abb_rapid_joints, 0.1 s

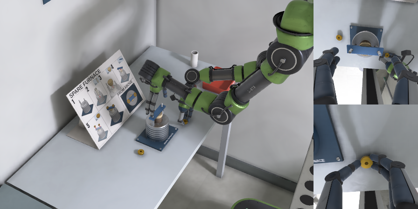R joints -15 15 62 41 -68 95, 526 -34 18, 0 0 -100, -5 -100 0, 19, tips 0 -19 144, 12 17 146, -12 18 146. L joints -5 24 78 40 -98 100, 608 100 198, 0 0 -100, -5 -100 0, 124, tips 0 71 146, 12 -70 147, -12 -70 147. Torso joints 819. Base. Camera -64 1462 1484, 34 -68 -65, -89 -45 1
T_ROB_R: MoveAbsJ [-14.9,14.6,62.2,40.9,-68.4,95.0], vmax, fine, tool0;
T_ROB_R: g_MoveTo 19.3;
T_ROB_R: Set_thumb [0.0,-18.7,144.1];
T_ROB_R: Set_index [11.5,17.4,146.1];
T_ROB_R: Set_middle [-11.5,17.9,146.0];
T_ROB_L: MoveAbsJ [-5.5,24.3,78.4,40.4,-97.9,100.0], vmax, fine, tool0;
T_ROB_L: g_MoveTo 124.4;
T_ROB_L: Set_thumb [0.0,71.3,145.6];
T_ROB_L: Set_index [11.5,-70.3,146.7];
T_ROB_L: Set_middle [-11.5,-70.1,147.0];
Set_torso [819.2];
Set_base [0.0,0.0,0.0];

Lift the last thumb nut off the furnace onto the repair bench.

T_ROB_R: MoveAbsJ [-14.9,14.7,62.0,40.9,-68.4,95.0], vmax, fine, tool0;
T_ROB_R: g_MoveTo 4.4;
T_ROB_R: Set_thumb [0.0,2.3,135.1];
T_ROB_R: Set_index [11.5,-0.1,139.1];
T_ROB_R: Set_middle [-11.5,0.9,139.0];
T_ROB_L: MoveAbsJ [-5.4,24.4,78.2,40.4,-97.9,99.8], vmax, fine, tool0;
T_ROB_L: g_MoveTo 123.8;
T_ROB_L: Set_thumb [0.0,70.5,146.1];
T_ROB_L: Set_index [11.5,-70.2,146.8];
T_ROB_L: Set_middle [-11.5,-70.0,147.1];
Set_base [-0.1,0.2,0.0];
